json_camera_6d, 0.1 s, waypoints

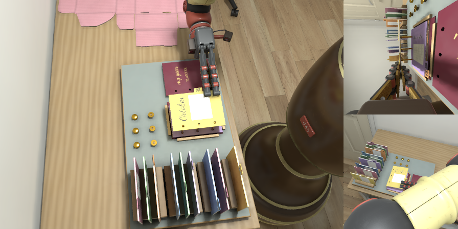R 112 -68 797, 13 96 -23, -4 24 97, 3. Base. Camera 1555, 1 -42 -91
{"arm": {"position": [0.112, -0.068, 0.797], "rotation": [-0.991, 0.112, -0.069, -0.040, 0.239, 0.970], "gripper": 0.003}, "base": [0.000, 0.000, 0.000]}

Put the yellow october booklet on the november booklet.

{"arm": {"position": [0.113, -0.064, 0.805], "rotation": [-0.992, 0.105, -0.064, -0.037, 0.239, 0.970], "gripper": 0.000}, "base": [0.001, 0.000, 0.000]}
